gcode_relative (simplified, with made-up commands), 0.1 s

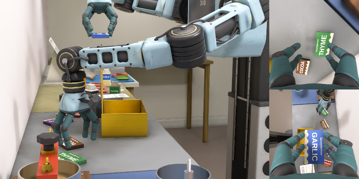R 446 -84 349, 8 48 -87, 99 -16 0, 47, tips 19 -32 131, 19 31 131, -19 34 131, -19 -34 131. L 570 180 59, -3 -1 -100, 87 49 -3, 70, tips 19 43 131, 19 -43 131, -19 -43 131, -19 43 131. Base. Camera 714 1249 385, -28 -95 -17, -96 28 0

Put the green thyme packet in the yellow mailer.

T1 G91 G1 X-15.3 Y2.5 Z-17.7 A0.3 B-0.1 C-0.4 S46.7
T1 M100 (middle) 0.0 -0.1 -1.0
T2 G91 G1 X1.9 Y0.4 Z-1.3 A0.1 B0.2 C-0.4 S69.8
